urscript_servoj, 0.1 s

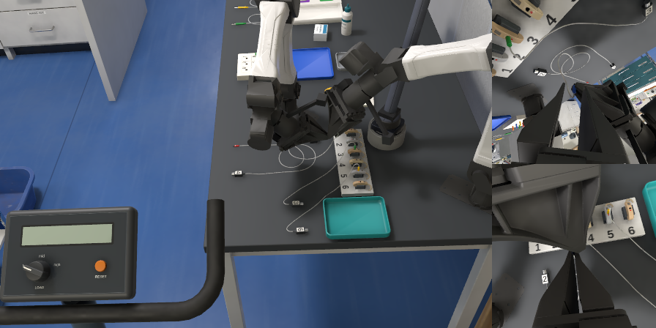R joints 26 1 127 67 49 72, 175 -86 100, -46 50 -73, 77 63 -5, 4. L joints 83 -1 117 26 104 -28, 164 -67 106, 31 -56 -77, 88 -15 46, 25. Camera 1022 443 1034, -50 -49 -72, -63 77 -8
servoj([0.4489, 0.0201, 2.2110, 1.1742, 0.8606, 1.2554]) # right
rq_move(242) # right
servoj([1.4567, -0.0108, 2.0352, 0.4603, 1.8148, -0.4950]) # left
rq_move(171) # left

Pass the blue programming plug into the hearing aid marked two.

servoj([0.4489, 0.0204, 2.2114, 1.1734, 0.8650, 1.2554]) # right
rq_move(255) # right
servoj([1.4567, -0.0054, 2.0307, 0.4639, 1.8148, -0.4950]) # left
